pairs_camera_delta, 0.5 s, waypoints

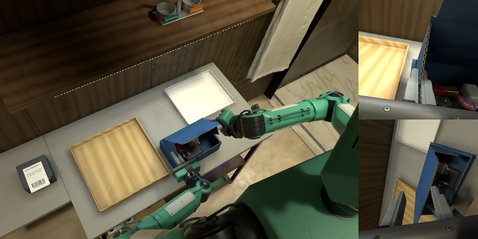R 148 14 1146, -44 -3 90, 69 63 36, 42. L -21 150 1277, -53 -64 56, 85 -41 33, 2. Base. Camera 1286, 9 -51 -85

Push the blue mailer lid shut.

R: position x=-34 y=-18 z=+3 rotation rx=-17.6 ry=-4.0 rz=+10.1 grip=+3 | L: position x=-1 y=+2 z=+2 rotation rx=-0.6 ry=+0.6 rz=-0.4 grip=-2 | base forward=+0 left=+0 turn_left=+0.0
